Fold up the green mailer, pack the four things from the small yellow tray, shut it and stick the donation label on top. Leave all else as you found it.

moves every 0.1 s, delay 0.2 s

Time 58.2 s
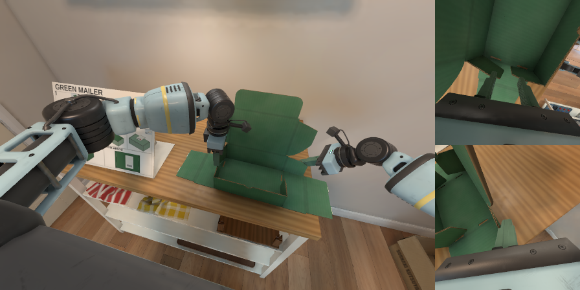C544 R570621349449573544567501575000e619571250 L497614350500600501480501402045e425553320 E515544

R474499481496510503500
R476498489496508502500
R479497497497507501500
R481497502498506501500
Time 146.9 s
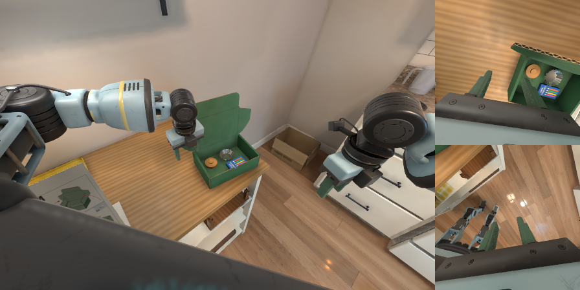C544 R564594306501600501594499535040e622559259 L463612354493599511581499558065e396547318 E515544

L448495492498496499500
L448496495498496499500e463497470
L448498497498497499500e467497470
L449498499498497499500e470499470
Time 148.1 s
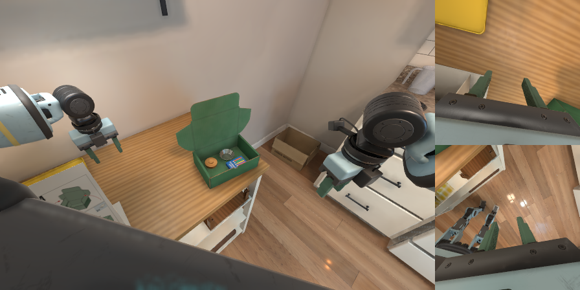C544 R564594307501600501594499535040e622559259 L394611352497600504573500569065e359547282 E515544

L448506499500498499500
L449507497500498499500
L449509494499498500500
L449509492499498500500
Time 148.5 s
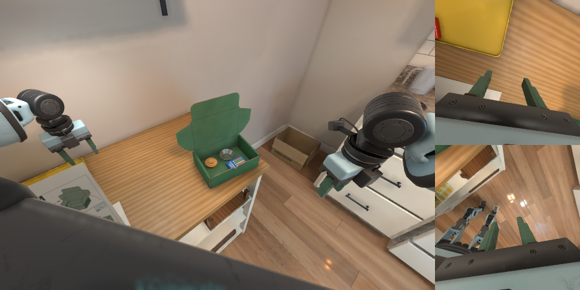C544 R564594307501600501594499535040e622559259 L372614351498600503570499571065e356548274 E515544

L450510489500498500500
L452511486500498500500
L454512481
L456512476500499500500
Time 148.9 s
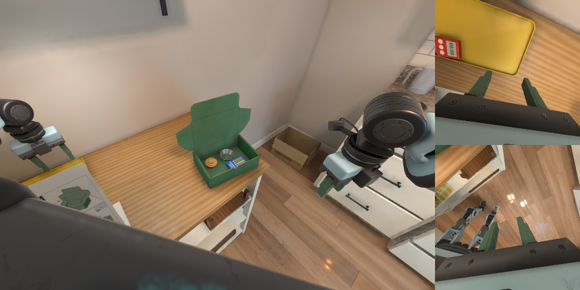C544 R564594307501600501594499535040e622559259 L349619347499600501568500573065e354548270 E515544

Re500501500 L459513470500499499500e495502481
L463513466500499499511e494503478
L469513462500499500500
L474513457499499500520
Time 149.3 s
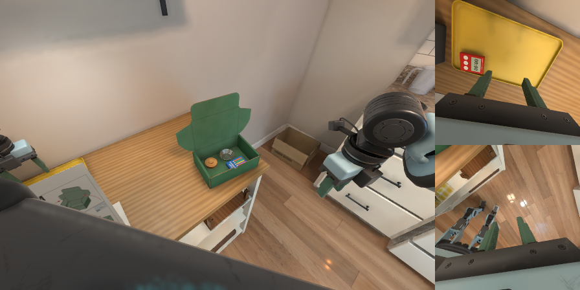C544 R564594307501600500594499535040e622559259 L331624334500600501567499574066e352548261 E515544

L479512458
L484510463
L491505478
hold
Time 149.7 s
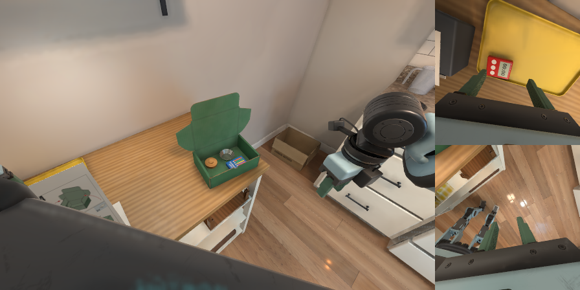C544 R564594307501600501594499535040e622559259 L321629316500600501567500575086e350547249 E515544

L500500501
hold
L500502500500499500494
L500513500500500500500
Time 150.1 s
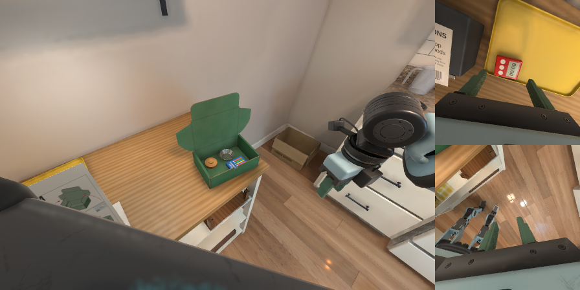C544 R564594307501600500594499535040e622559259 L320630315500600500567500575086e350547248 E515544

L499525500
L499527501500501500500
L499523500
L499518500
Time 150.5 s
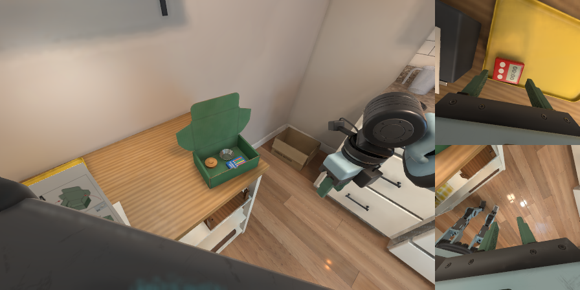C544 R564594307501600500594499535040e622559259 L320638315500600500567500574080e350548252 E515544

L499515500
L500509500
hold
hold
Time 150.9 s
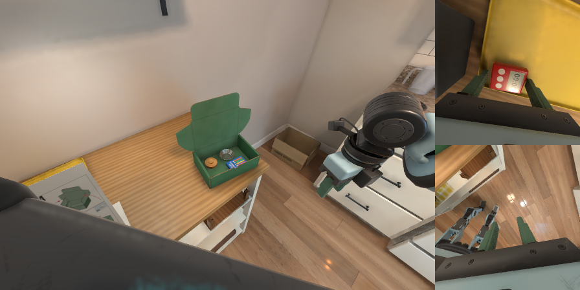C544 R564594307501600501594499535040e622559259 L320645315500600500567500574080e351549256 E515544

hold
L499500499500500501493
hold
L500500500500500500493
hold
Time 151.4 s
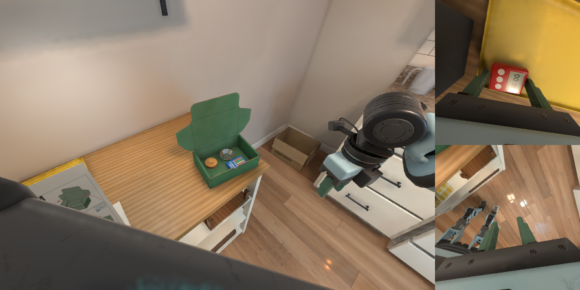C544 R564594307501600501594499535040e622559259 L320645315499600500567500574073e351549256 E515544

L501500500500500500493
hold
L500500500500500500493
hold
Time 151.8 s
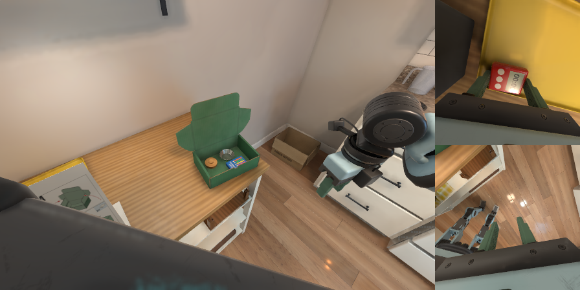C544 R564594307501600500594499535040e622559259 L320645315499600500567500574069e351549256 E515544

L500494501
L500483501e498502489
L500473500
L500466499500500499500
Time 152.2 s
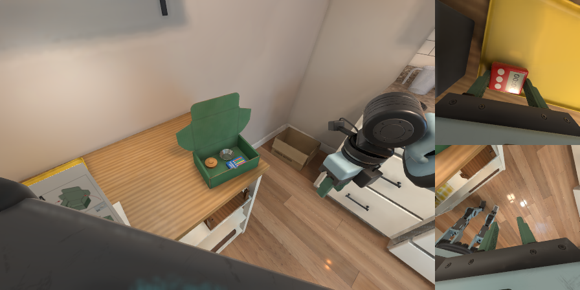C544 R564594307501600500594499535040e622559259 L320642315499600500567500574069e351549254 E515544

L500472499
L501487500500500500500
hold
L500500501
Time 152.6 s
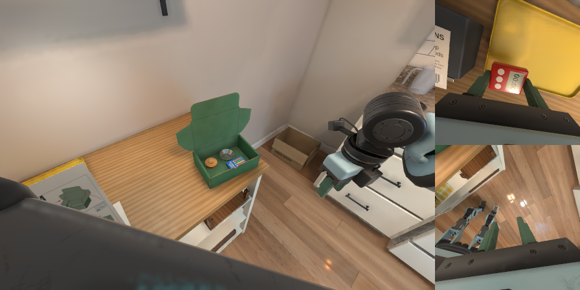C544 R564594307501600500594499535040e622559259 L320631315500600501567500574069e350548248 E515544

hold
hold
L514496517500502500500
L528491533500504500500
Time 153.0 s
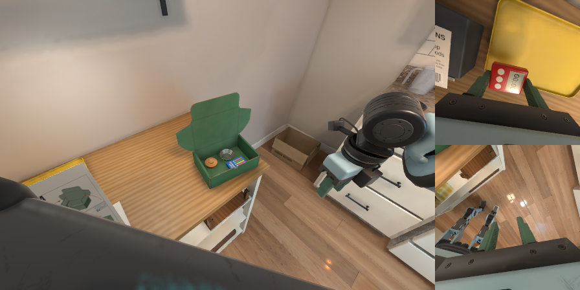C544 R564594307501600500594499535040e622559259 L320631315499600501567500574069e350548248 E515544

L536488539500504500500
L537488537500504500500
L539486534500504500500
L540485531500504500500
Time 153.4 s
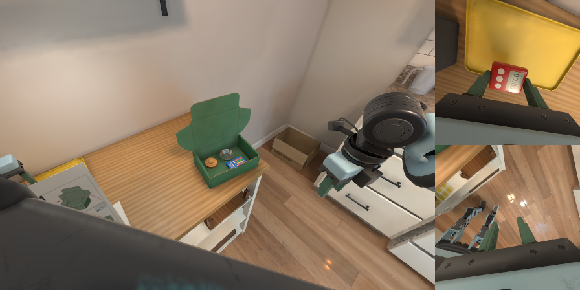C544 R564595307501600500594499535040e622559259 L334626330499600501571500570069e351548257 E515544

L543484527500504499500
L545483523500504499500
L546482519500504500500
L547482515500504500500
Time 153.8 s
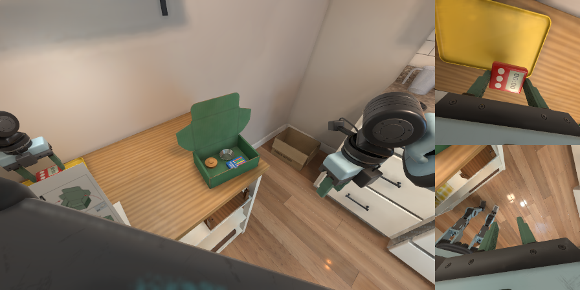C544 R564594307501600500594499535040e622559259 L353619342500600501575500566069e353548266 E515544

L549482512500504500500
L550482509500504500500
L550483506500504500500
L551484503500503499500
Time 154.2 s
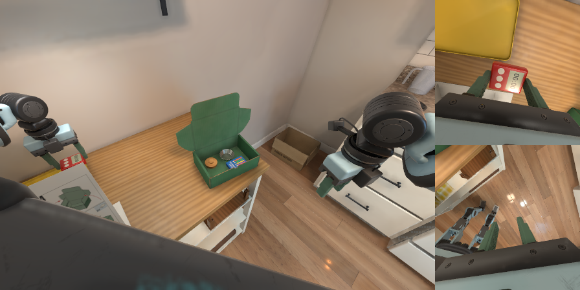C544 R564594307501600500594499535040e622559259 L375611347499600501579500561069e355547272 E515544

L551486501500503499500
L551487500499503500500
L552489499499503500500e512494524
L553490498500503499500
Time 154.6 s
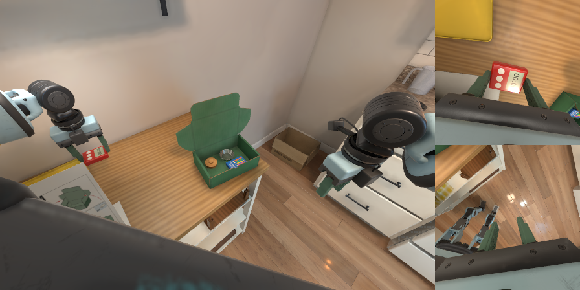C544 R564594307501600500594499535040e622559259 L397605348500600501582500557069e359547280 E515544

L553491498
L553495497500502500500
L553497499500502500500
L553499499500502500500
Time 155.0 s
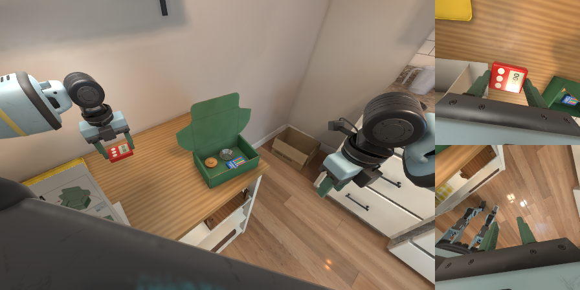C544 R564594307501600500594499535040e622559259 L421601347500600501584500554069e365545292 E515544

L553502500500502500500e529496532
L552504502e532496531
L552506503500501499500e535499530
L552509504500502499500e538501529
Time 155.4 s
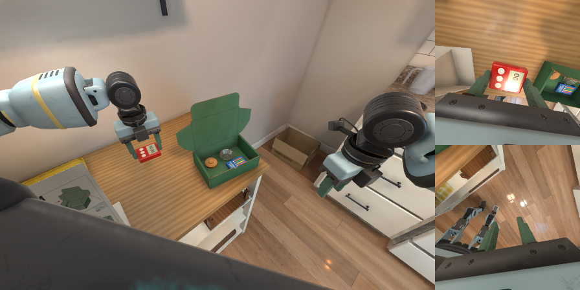C544 R564594307501600500594499535040e622559259 L444602347499600501585500552069e378544306 E515544

L551513506
L550514508501501500500
L549516510
L548519511
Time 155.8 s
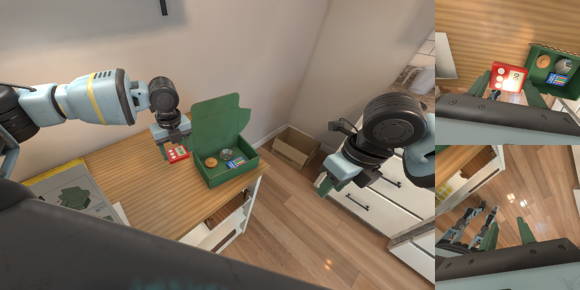C544 R564594307501600500594499535040e622559259 L467607349500600500586500550069e396545318 E515544

L547521513e547509515
L545522515501501500500e548510512
L542522515e545512508
L536520512e540512505
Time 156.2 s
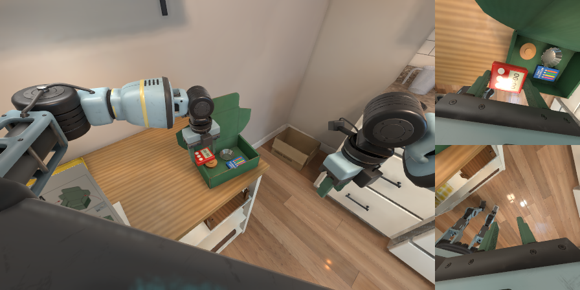C544 R564594307501600501594499535040e622559259 L488616355500600501587500550069e417550325 E515544

L521511508
hold
hold
hold
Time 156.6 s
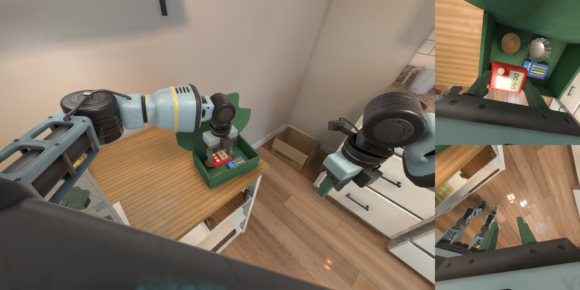C544 R564594307501600501594499535040e622559259 L498621358500600501587500550069e428553326 E515544

hold
hold
L500520499
L500539499
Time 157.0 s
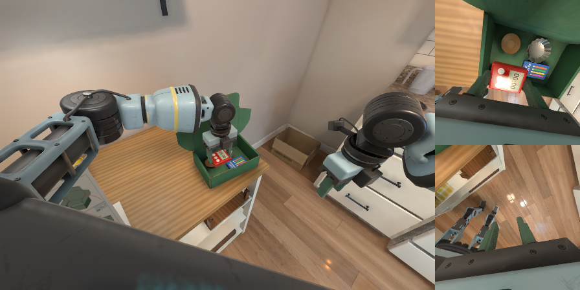C544 R564594307501600500594499535040e622559259 L498621358500600501587500550069e428553326 E515544

L500545499
L500538500
L500532499e506514498
L500524499
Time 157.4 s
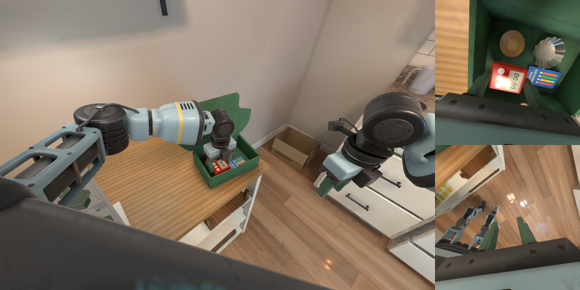C544 R564594307501600500594499535040e622559259 L498639357500600501587500550069e431563325 E515544

L500512500
L499504501500501500510
L499503501500501500508
L500502500500500500500
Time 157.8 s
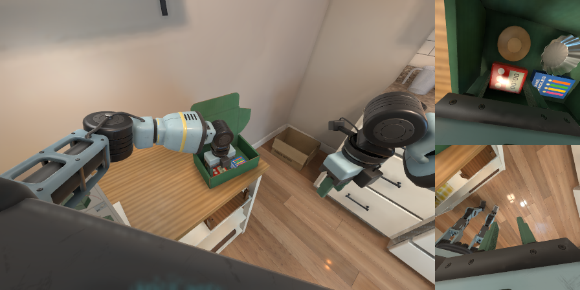C544 R564594307501600501594499535040e622559259 L498645357500600501587500549075e432565325 E515544

hold
hold
hold
hold
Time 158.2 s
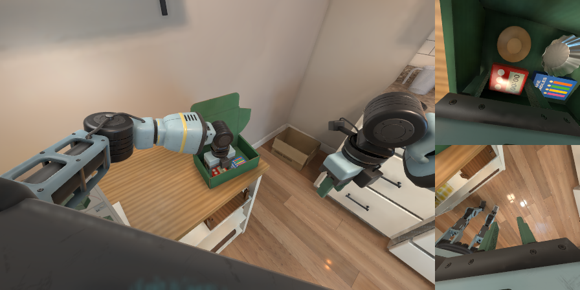C544 R564594307501600501594499535040e622559259 L498645357500600501587500549077e432566325 E515544

R495508501503501508500 L500487501
R491516501505501515500 L500473501
R490519500506501518500 L500465500
R490518500507501518493 L501464499
R490518501507501518500 L501462500e495478503
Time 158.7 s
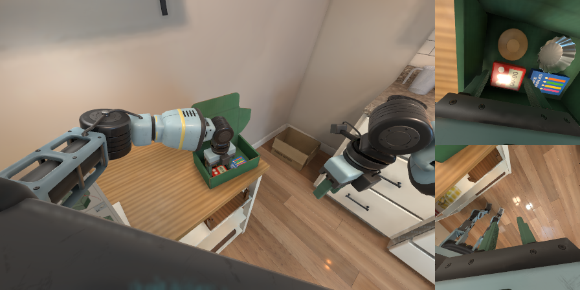C544 R562599307486599505593511534040e626565252 L498638357500600501587500549077e430561325 E515544

R490516501507501517496 L499465499500501500500e494479502
R494509500504501510500 L494477494500507499500e487487500
R498502500 L490488490500513498500e481493498
R499501501500500501500 L487494488500516497500
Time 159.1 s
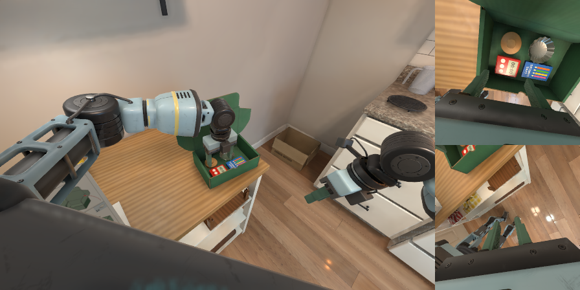C544 R557606307462591515588531535031e629570241 L498622357500600501588499547077e426553326 E515544

L487494488500516497500
L487495487500516498500
L487494487500516498500
L487494487500516497500
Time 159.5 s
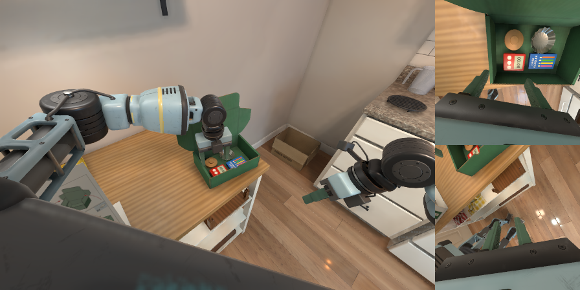C544 R557607307460591515588533535031e629571241 L492619352505600502597495525077e416552325 E515544

L487494487499516497500
L487494487499517498500
L488494487499517498512
L488494487499516497500
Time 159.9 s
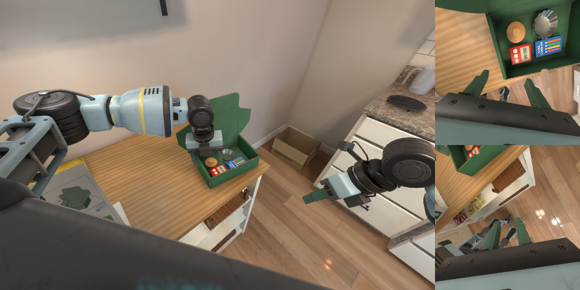C544 R557607307460591515588533535031e629571241 L487616346509600500600491500077e407551322 E515544

L487494487499516497516e482495494
L487494487499516498500
L488495488499514498500
L493496493499509499500
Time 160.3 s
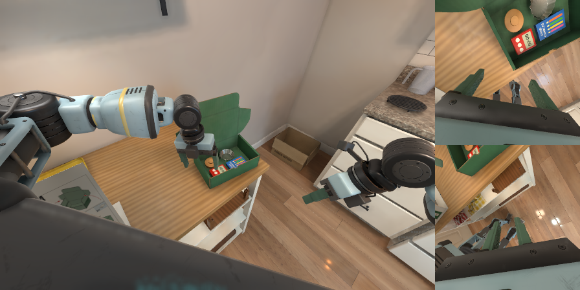C544 R557607307460591515588533535031e629571241 L481613340512599497596487475100e399549319 E515544

L498499497
L500500500500500500500
hold
hold
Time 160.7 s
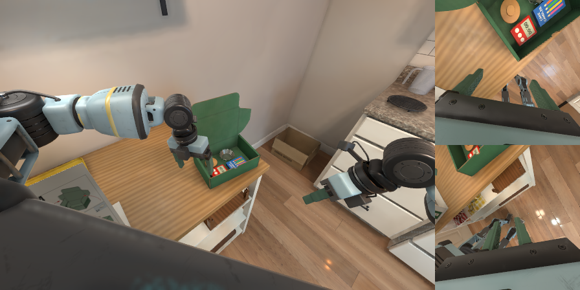C544 R557606307460591515588533535031e629571241 L478612337513599495592486465100e397549318 E515544

hold
R499500499
hold
hold
hold
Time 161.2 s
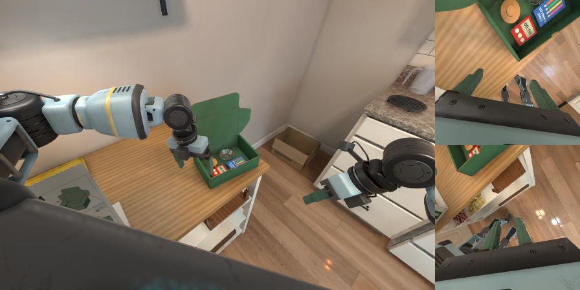C544 R557606307460591515588533535031e629571241 L478612337513599495593486465100e397549318 E515544

B500499501
B501497503
B502494507
R501500500 B503491511
B504488514
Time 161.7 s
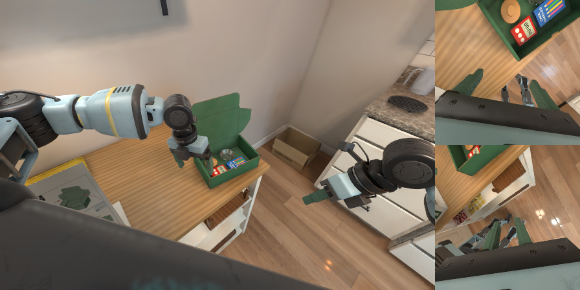C544 R557606307461591515588532535031e630571241 L478612337513599495593486465100e397549318 E515544

B505485517
B506482521
B507479524
B508477527
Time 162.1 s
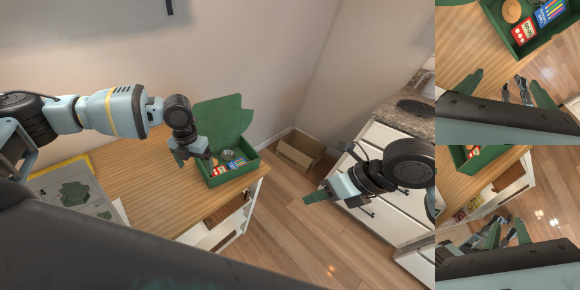C544 R557606307461591515588532535031e630571241 L478612337513599495593486465100e397549318 E515544

B509475530
B509473533
B510470535
B511468537
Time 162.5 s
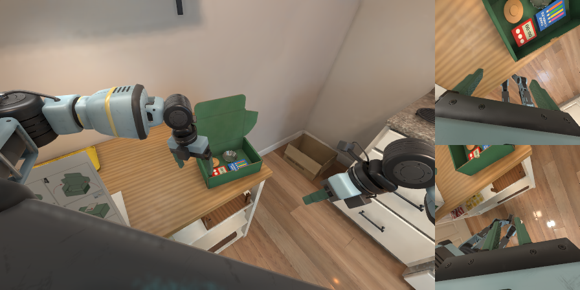C544 R557606307461591515588532535031e629570241 L478612337513599495593486465100e397549318 E515544

B512467539
B512466541
B512464543
B513463544
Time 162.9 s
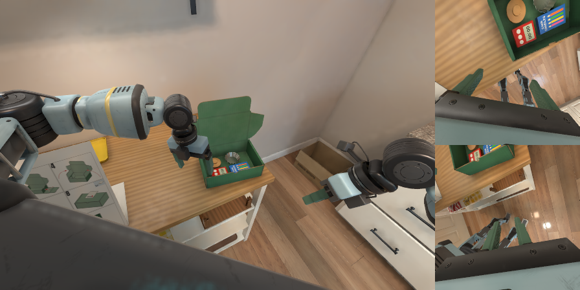C544 R557606307461591515588533535031e629571241 L478612337513599495593486465100e397549318 E515544

B514462544
B514462545
R500500501 B514462545
B513462545
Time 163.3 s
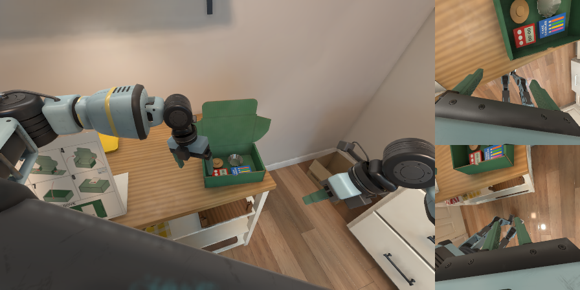C544 R557606307460591515588533535031e629571241 L478612337513599495593486465100e396549318 E515544

B513462545
B513462545
B513463544
B513464543
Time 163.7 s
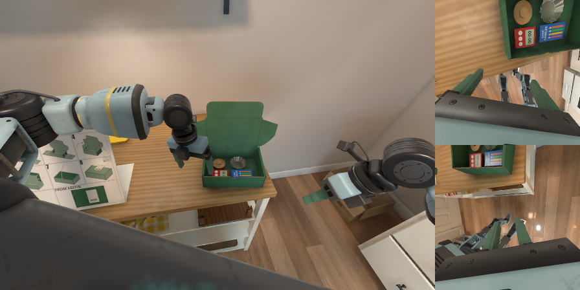C544 R557606307461591515588533535031e629570241 L478612337513599495593486465100e397549318 E515544

B513465541
B512467539
B511469537
B510470535
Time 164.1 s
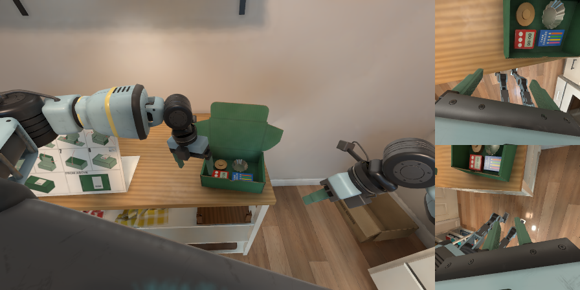C544 R557606307460591515588533535031e629570241 L478612337513599495593486465100e396549318 E515544

B510472533
B509474531
B508477528
B507479525
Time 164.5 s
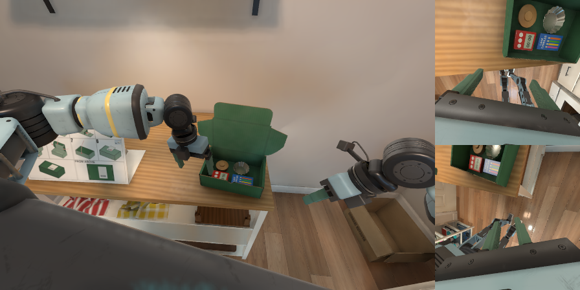C544 R557606307460591515588533535031e629570241 L478612337513599495593486465100e396549318 E515544

B506482521
B505485518
B504487515
B503490511
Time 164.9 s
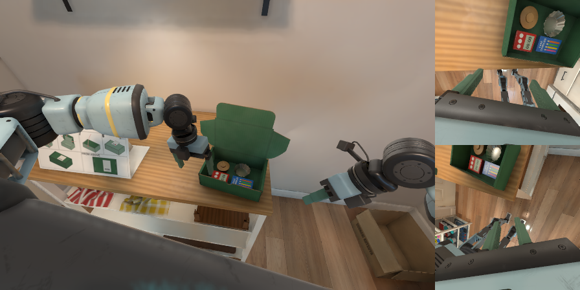C544 R557606307460591515588533535031e629570241 L478612337513599495593486465100e396549318 E515544

B502494507
B501497504
hold
hold
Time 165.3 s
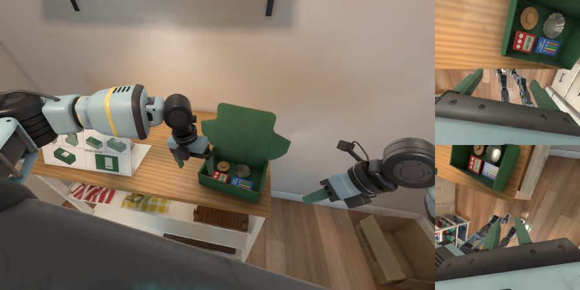C544 R557606307460591515588533535031e629570241 L478612337513599495593486465100e396549318 E515544

hold
hold
R503500510505496504500 L519508501501500504500
R506500521511491507500 L538516502503500507500
R510500525513490508500 L546520501503501508500
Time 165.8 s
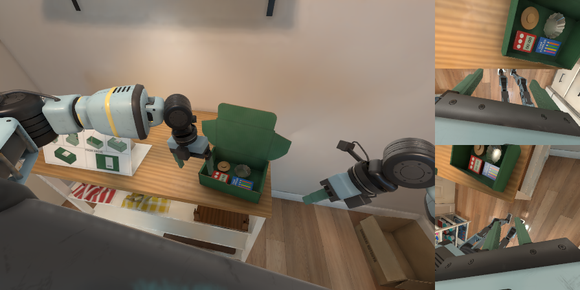C544 R557606307460590516587533536031e630571240 L479612338512599495593487465100e401550320 E515544

R510499524512490509500 L542520501503501508500
R508499524512490509500 L527523501503500505500
R506499524513491508500 L511524500502500502500e519508502
R506499523513491508500 L502523500
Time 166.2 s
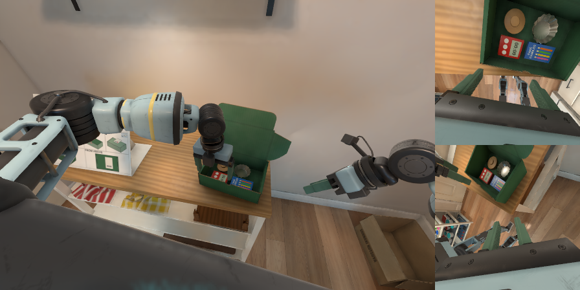C544 R560606318445580523576536555031e629574238 L497621338501600499593499464100e422554326 E515544

R508499523513490509500 L501518501
R509500524513491509500 L500511500
R508501526513492508500
R507502528514492508500
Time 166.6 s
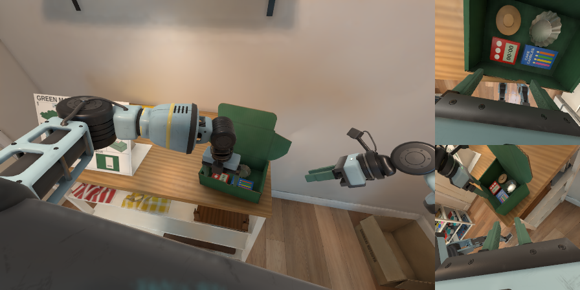C544 R564605329431567529561533572031e627579240 L499629338501600500593499464100e424556326 E515544

R507503531515492508500
R507504533515494507500
R507504536515495507500
R507505537516495508500
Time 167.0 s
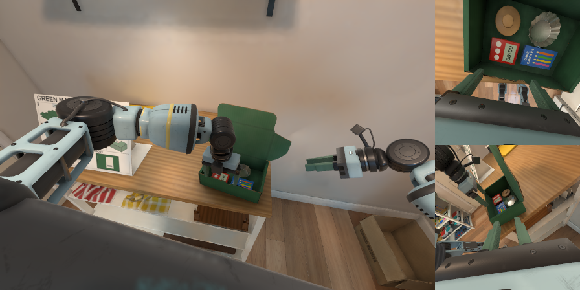C544 R567607341420551532548523585031e619586248 L499629338501600500593499464100e424556326 E515544

R505505536516495508500
R501506533514496506500
R496506530512497505500
R487505525509498504500
